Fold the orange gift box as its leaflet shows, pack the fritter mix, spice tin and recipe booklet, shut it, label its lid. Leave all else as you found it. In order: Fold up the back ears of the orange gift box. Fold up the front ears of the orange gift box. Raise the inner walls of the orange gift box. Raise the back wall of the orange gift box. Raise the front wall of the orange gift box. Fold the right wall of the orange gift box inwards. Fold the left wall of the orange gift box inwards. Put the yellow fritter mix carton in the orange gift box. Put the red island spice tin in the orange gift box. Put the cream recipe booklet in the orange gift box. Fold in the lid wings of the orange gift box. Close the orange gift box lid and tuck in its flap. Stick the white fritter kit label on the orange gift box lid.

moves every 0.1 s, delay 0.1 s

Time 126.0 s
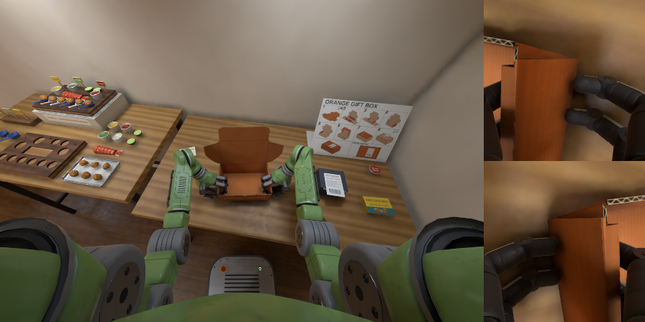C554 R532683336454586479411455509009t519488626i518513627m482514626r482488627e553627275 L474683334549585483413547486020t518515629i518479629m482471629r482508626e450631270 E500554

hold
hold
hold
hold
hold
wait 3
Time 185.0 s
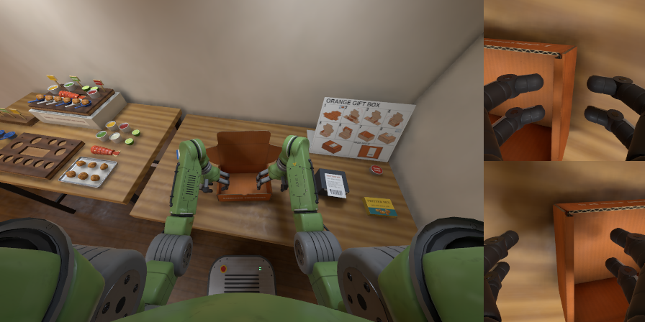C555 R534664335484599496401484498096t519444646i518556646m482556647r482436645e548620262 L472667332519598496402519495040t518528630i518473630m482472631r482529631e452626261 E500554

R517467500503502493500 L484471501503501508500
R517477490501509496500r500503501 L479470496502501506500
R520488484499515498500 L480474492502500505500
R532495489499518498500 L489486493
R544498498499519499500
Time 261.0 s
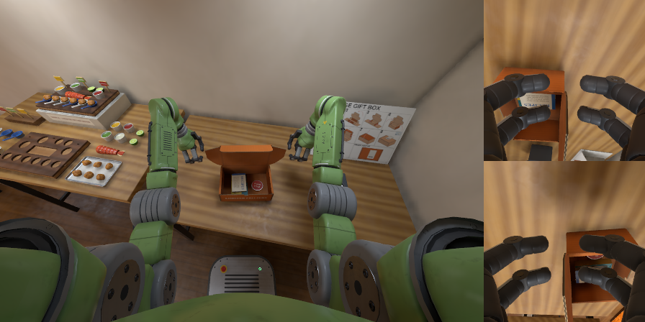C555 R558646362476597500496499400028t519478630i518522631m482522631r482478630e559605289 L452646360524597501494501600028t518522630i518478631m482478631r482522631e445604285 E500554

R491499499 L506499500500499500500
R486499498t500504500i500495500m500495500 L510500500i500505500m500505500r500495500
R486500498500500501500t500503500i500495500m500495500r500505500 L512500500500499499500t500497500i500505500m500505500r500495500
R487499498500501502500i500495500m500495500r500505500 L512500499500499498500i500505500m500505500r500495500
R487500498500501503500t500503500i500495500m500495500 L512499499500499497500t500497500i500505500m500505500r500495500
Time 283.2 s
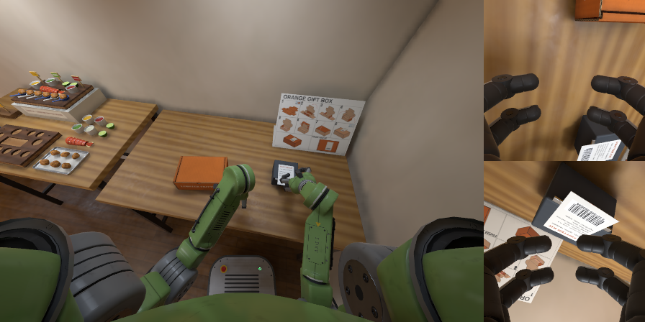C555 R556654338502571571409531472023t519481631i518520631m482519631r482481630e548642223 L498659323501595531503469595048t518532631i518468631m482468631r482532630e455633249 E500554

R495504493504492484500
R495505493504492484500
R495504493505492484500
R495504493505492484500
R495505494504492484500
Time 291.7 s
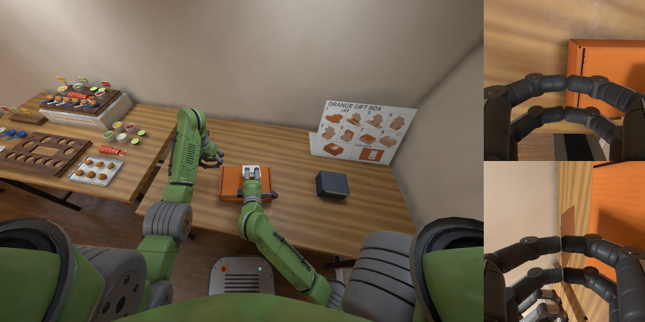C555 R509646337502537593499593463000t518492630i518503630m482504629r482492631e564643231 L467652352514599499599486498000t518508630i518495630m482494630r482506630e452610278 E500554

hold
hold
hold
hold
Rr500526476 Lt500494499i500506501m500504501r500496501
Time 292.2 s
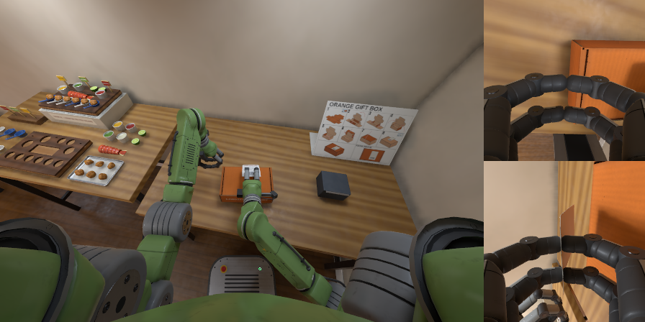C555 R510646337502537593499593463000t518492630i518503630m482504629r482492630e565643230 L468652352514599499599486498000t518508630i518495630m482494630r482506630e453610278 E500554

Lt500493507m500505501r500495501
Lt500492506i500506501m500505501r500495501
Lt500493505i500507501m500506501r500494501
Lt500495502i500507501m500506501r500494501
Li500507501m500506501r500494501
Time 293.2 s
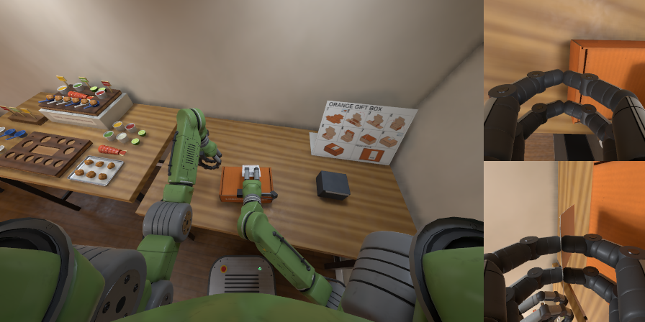C555 R510646337502537593499593463000t518492630i518503630m482504629r482492630e565643230 L468652352514599499599486498000t518504643i518492645m482493643r482506642e453610278 E500554

Rm500480486r500526475 Lt500501502m500502502r500498502
R500501499 Lt500502502m500501502r500500502
R501507500
R502515502 L503500499m500501501r500499501
R503519502 L520501498501500499500m500501500
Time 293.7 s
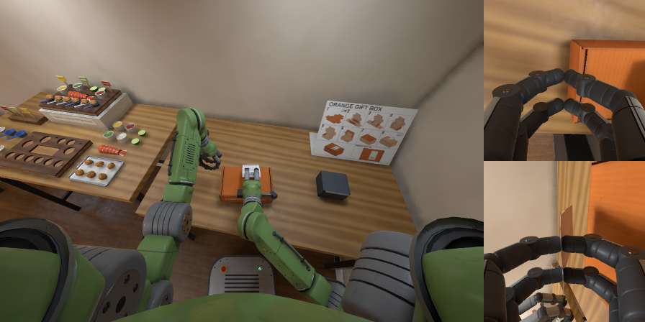C555 R510651338502537593500593463000t518492630i518503630m482504629r482492630e565643230 L469652352514599499599486498000t518507645i518492646m482493646r482507646e453610278 E500554

R503518502499500501500 L539503497501500498500
R502514499495500501500 L549504496502500497500
R501511496492500500500 L550504496502500497500
R500508494490500500500 L550504496502500497500
R500508494488500500500 L548505496501500497500
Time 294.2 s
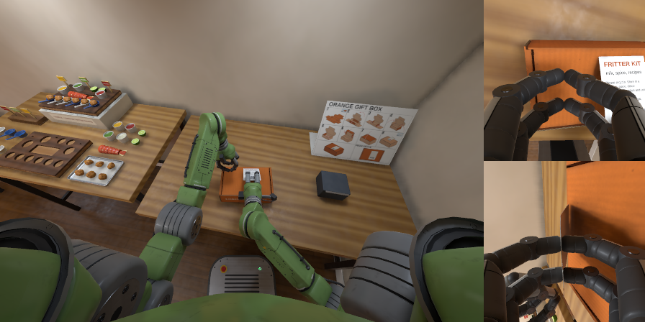C555 R511658337502547588499588453000t518492630i518503630m482504629r482492630e564643229 L492654351518598502598482498000t518507645i518492646m482493646r482507646e460614278 E500554

R500507494488500500500 L544508497501500497500
R499506494489500500500 L538511498
R499503496492500500500 L529514498
L519516498501500499500
L510516499
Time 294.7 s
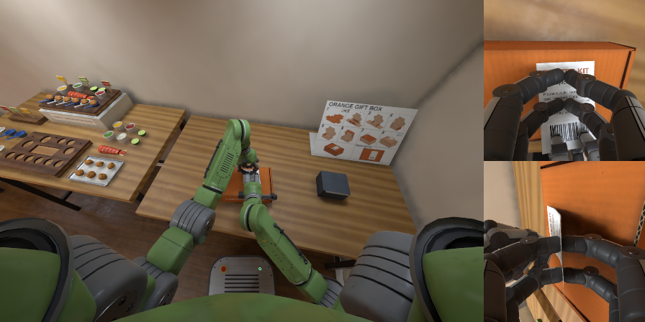C555 R511661335502560580499580440000t518492630i518503630m482504629r482492630e561643231 L511661350520598503598480498000t518507645i518492646m482493646r482507646e467618280 E500554

L502514499
L499510499
L499508499
L500506498
Lm500500501
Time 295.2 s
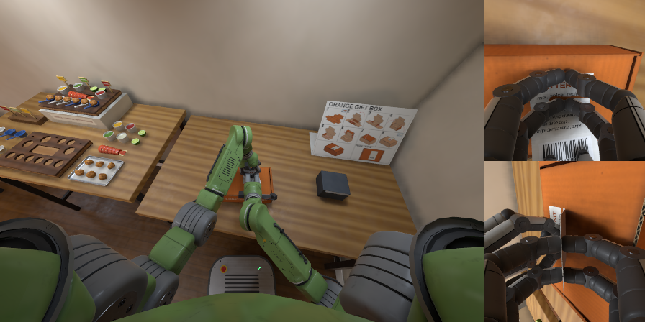C555 R511661335502560580499580440000t518492630i518504630m482504629r482492630e561644232 L512665350521598504598479498000t518507645i518493645m482494645r482508646e467620280 E500554

Li500502500m500499502
L499505498
Rt500497504i500494497m500497499r500512493 Lm500498503
Rt500471513i500499500m500499500r500490503 Li500502501m500497503
Rt500476510 Lm500496503
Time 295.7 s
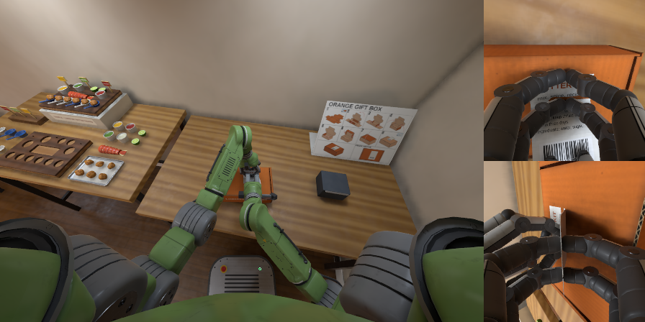C555 R511661335502560580498580440002t518486635i518503630m482504630r482491631e561644232 L512665351521598504598479497000t518507646i518494646m482495646r482508647e467620280 E500554

Rt500477506r500486506 Li500501500m500494503
Rt500482500r500486505 Li500499500m500493502
Rt500490499r500486504 Li500497499m500491502
Rt500496499r500489504 Li500497499m500490502
Rt500502499 Li500496500m500490502
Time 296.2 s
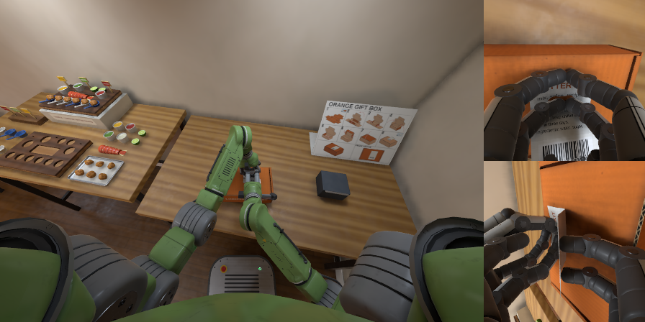C555 R511661335502560580499580440029t518458640i518503630m482503630r482470639e561644232 L512666351521598503598479498000t518507646i518493644m482494644r482508646e467620280 E500554

Rt500503499 Lm500490503
hold
Rt500502499 L498504498
Li500502502m500502502
Rt500501499 Li500506501m500506501
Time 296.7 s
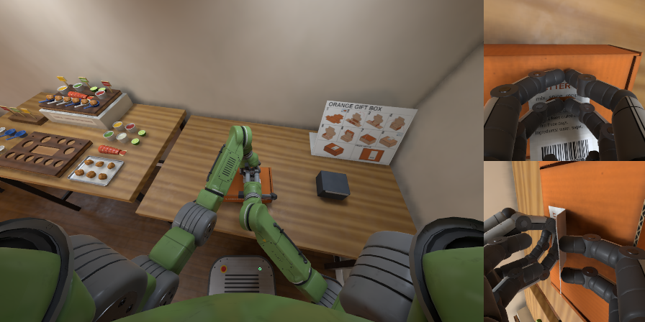C555 R511661335502560580499580440026t518461639i518503630m482503630r482468640e561644232 L512666350521598503598479498000t518507645i518493644m482493644r482507646e467620280 E500554

Li500507500m500507500
R500499495 Li500506501m500506501
R500497491 Li500503501m500503501
R500497489t500504500r500500502 Li500500501m500500501
R500498489t500511500r500502503
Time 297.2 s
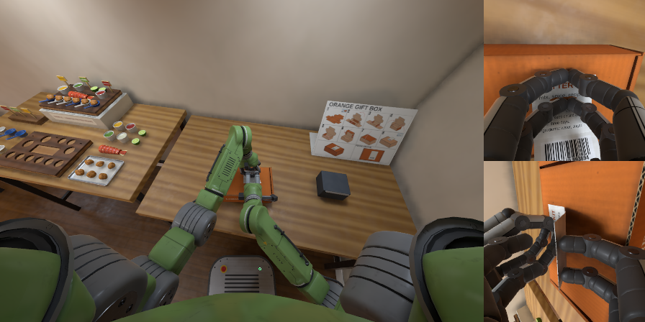C555 R511660332502560580499580440024t518464638i518503630m482503630r482468641e563643231 L512665351521598504598479498000t518510646i518497646m482497646r482510647e467620280 E500554

R501497490t500514500r500504503
R501496490t500512500r500503503
R503495488498500500500t500507500r500501503
R507491486496500500500t500504500r500499503
R516485485493500501500
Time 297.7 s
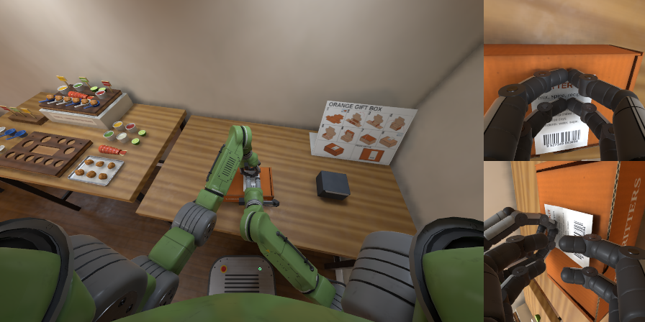C555 R512657326502562578499578438009t518478638i518503630m482503630r482470645e567642229 L512665351521598504598479498000t518509646i518496646m482497646r482510647e467620280 E500554

R526482486491500501500t500501501r500499501 L501504498
R536487494492500500500 L501498496
R543494505495500500500t500500501 L500493493
R548499513 L499494486i500498499m500498499
R550501516 L499499479
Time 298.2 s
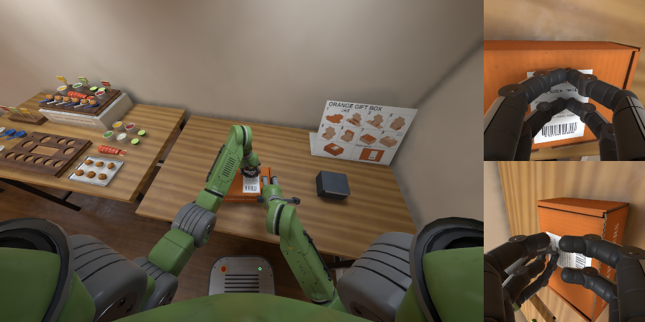C555 R531652325500571570498570429009t518479639i518503630m482503630r482469646e562638217 L511664347521598503598479498000t518509646i518495647m482495647r482509647e466620277 E500554

R551502516 L499505483
R548502516 L498509492
R531501511 L499507498
L500503499
R502501500 L500497498m500499501
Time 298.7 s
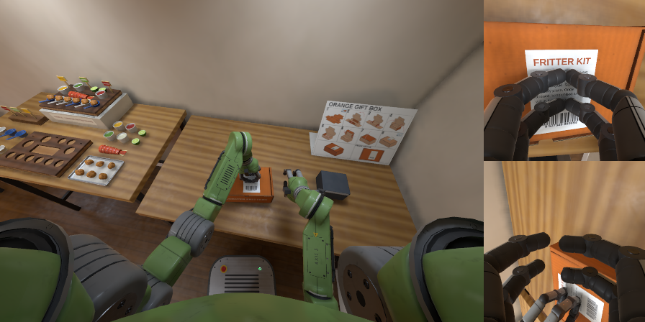C555 R551653332501571571498571429009t518479639i518503630m482503630r482469646e549639217 L511666343521598503598479497000t518508646i518494645m482494645r482508646e466622274 E500554

L500492496
R500499499 L500493490
L499499484
L499506487
L499509494m500501499
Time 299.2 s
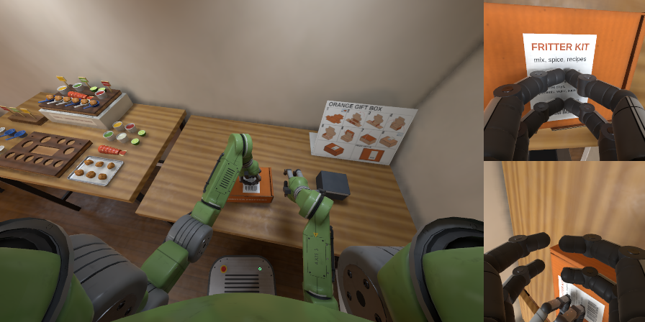C555 R551653332501571571498571429009t518479639i518503630m482503630r482469646e549639217 L511665338521598503598479497000t518508646i518493646m482493646r482507646e464623270 E500554

L499507498
hold
L500498498
L500492496m500500501
L500493490
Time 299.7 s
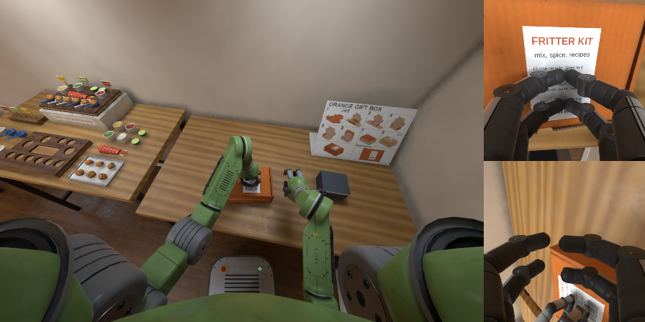C555 R551653332501571571498571429009t518479639i518503630m482503630r482469646e549639216 L511665337521598503598479498000t518508646i518493646m482493646r482508646e464623269 E500554

L499499485
L499506488
L499509494
hold
L500504499
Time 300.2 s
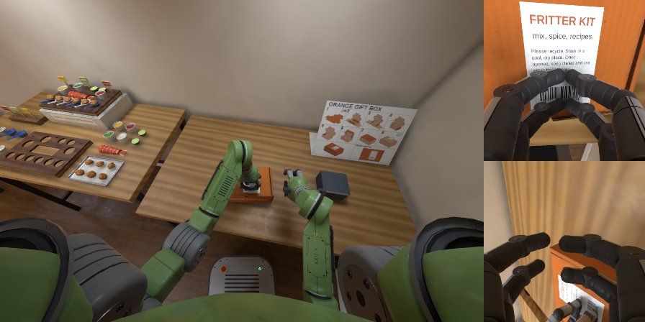C555 R551653332501571571498571429009t518479639i518503630m482503630r482469646e549639217 L511666334521598504598479498000t518508646i518494645m482494645r482508646e463625266 E500554

hold
Lm500499500
hold
Lm500498501
Rt500504494i500514500m500513501r500511491 L500501499t500512501i500484502m500481502r500515500
Rt500499492i500519500m500519501r500506487 L498490500t500526495i500471490m500470490r500528489
Rt500492493i500523501m500522501r500499488 L494478502t500522489i500475485m500476485r500522484
Ri500515500r500495491 L479475509500500501500t500513485i500486486
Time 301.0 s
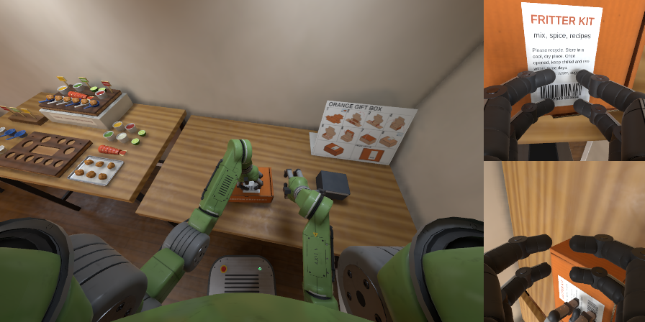C555 R551653332501571571498571429026t518478632i518520631m482520631r482476635e549639216 L510661334521598503598479497039t518528641i518474637m482473637r482527637e462623267 E500554

Rr500496496 L463482515499500502500t500500490i500494494m500495494r500505494
L454486519498500502500i500501498m500502498r500499498
L451487520498500502500t501497503i500505499m500505499r500494499
L450488521499500503500t501499507i500516495m500515495r500484495
L451488521499500503500t500506504i500501500m500501500r500499500
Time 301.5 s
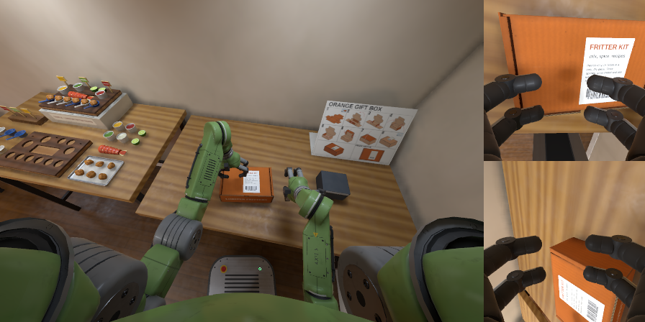C555 R551653332501571571498571429040t518472631i518528630m482527631r482472631e549639217 L484653345517599501599483498035t519529637i518478629m482478628r482522629e458615272 E500554

L452487520499500503500t500500495
L455488518499500503500
L471492511t500499496i500501500m500501500r500499500
L490497503t500493496i500511496m500511496r500489496
Lt500499499i500499500m500499500r500501500
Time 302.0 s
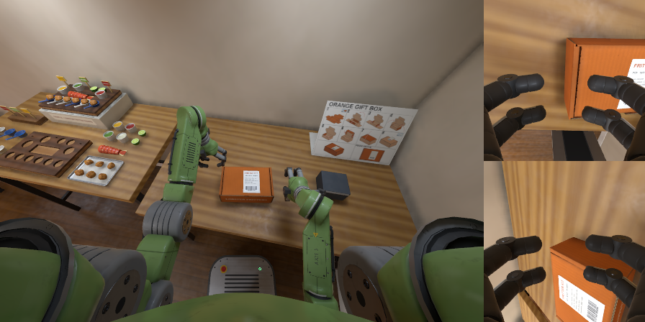C555 R551653332501571571498571429040t518472631i518528630m482527631r482472631e549639216 L469649352515599499599485498036t518528630i518476629m482476629r482524629e454609278 E500554

hold
Lt500502501
Lt500501501
hold
hold
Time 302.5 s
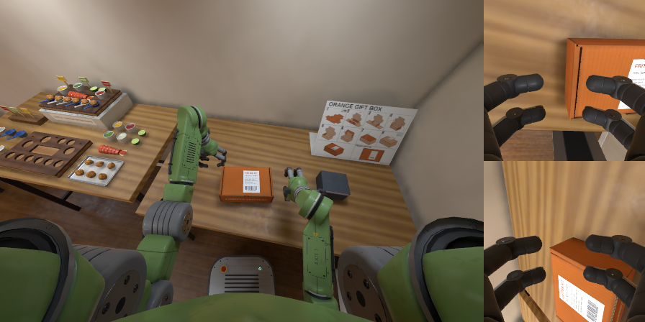C555 R551653332501571571498571429040t518472631i518528630m482527631r482472631e549639216 L469649352514599499599486498040t518528630i518472630m482473630r482527630e454609278 E500554

hold
L500499499
hold
hold
hold
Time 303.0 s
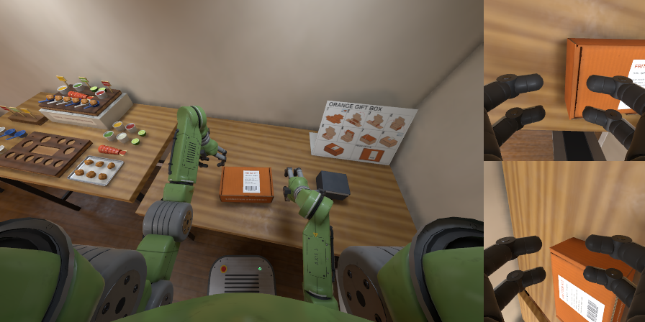C555 R551653332501571571498571429040t518472631i518528630m482527631r482472631e549639216 L469649352514599499599486498040t518528631i518472630m482473630r482527630e454609278 E500554

done
